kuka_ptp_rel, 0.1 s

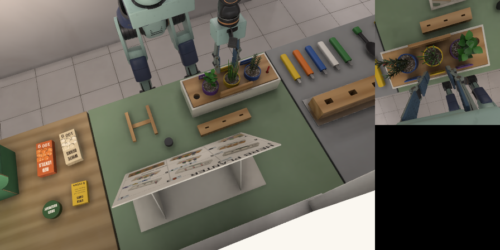R joints 37 44 78 121 120 -59 74, 430 154 100, 14 -2 -99, 0 -100 2, 53. Torso joints 354. Base. Camera 950 -140 891, -40 10 -91, 35 94 -5

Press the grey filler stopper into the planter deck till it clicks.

PTP_REL {A1 2.71, A2 -1.83, A3 3.45, A4 1.35, A5 1.11, A6 0.38, A7 -0.99}
